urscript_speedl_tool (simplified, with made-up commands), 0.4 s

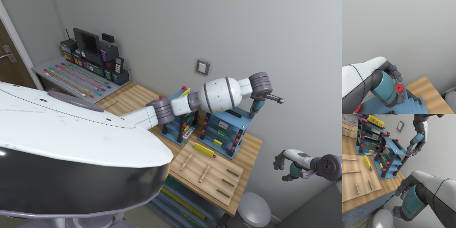R 523 694 414, 0 100 1, -3 -1 100, 31, tips 22 32 153, 33 84 154, 9 83 154. L 469 618 717, 0 100 -1, -55 0 -84, 35, tips 22 -30 153, 33 -85 155, 9 -85 155. Base. Camera 890, 3 67 74, 100 -5 0

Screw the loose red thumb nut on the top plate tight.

right: speedl(in_tool([0.000, 0.000, 0.000, 0.00, 0.00, 0.00]), a=5)
right: rq_move(189)
right: set_thumb([0.000, 0.000, 0.000])
right: set_index([0.000, 0.000, 0.000])
right: set_middle([0.000, 0.000, 0.000])
left: speedl(in_tool([-0.001, 0.000, 0.001, -0.01, 0.00, -0.01]), a=5)
left: rq_move(180)
left: set_thumb([0.000, 0.000, 0.000])
left: set_index([0.000, 0.000, 0.000])
left: set_middle([0.000, 0.000, 0.000])
set_base([0.000, 0.000, 0.000])
